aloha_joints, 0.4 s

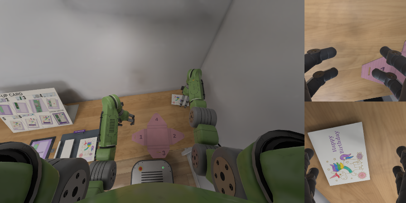R joints 11 17 56 21 141 117 -30, 599 -293 76, -1 1 -100, -94 33 2, 126, tips 18 -74 147, 18 74 147, -18 74 147, -18 -74 147. L joints -1 -38 75 73 133 139 -141, 407 167 81, 0 -11 -99, 0 -99 11, 67, tips 18 47 147, 18 -36 138, -18 -36 138, -18 36 138. Torso joints 777. Base. Head -2 55. Camera 106 -4 763, 57 -2 -82, -4 -100 0
[-0.009, -0.669, 1.302, 1.266, 2.325, 2.433, -2.459, 0.53, 0.018, 0.047, 0.147, 0.018, -0.036, 0.138, -0.018, -0.036, 0.138, -0.018, 0.036, 0.138, 0.185, 0.302, 0.982, 0.368, 2.461, 2.047, -0.531, 1.00, 0.018, -0.074, 0.147, 0.018, 0.074, 0.147, -0.018, 0.074, 0.147, -0.018, -0.074, 0.147, 0.777, 0.000, 0.000, 0.000, -0.043, 0.959]

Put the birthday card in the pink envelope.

[0.085, -0.731, 1.282, 1.326, 2.407, 2.407, -2.516, 0.30, 0.018, 0.030, 0.131, 0.018, -0.023, 0.131, -0.018, -0.023, 0.131, -0.018, 0.023, 0.131, 0.210, 0.525, 0.787, 0.273, 2.518, 1.926, -0.727, 1.00, 0.018, -0.074, 0.147, 0.018, 0.074, 0.147, -0.018, 0.074, 0.147, -0.018, -0.074, 0.147, 0.777, 0.000, 0.000, 0.000, -0.043, 0.957]
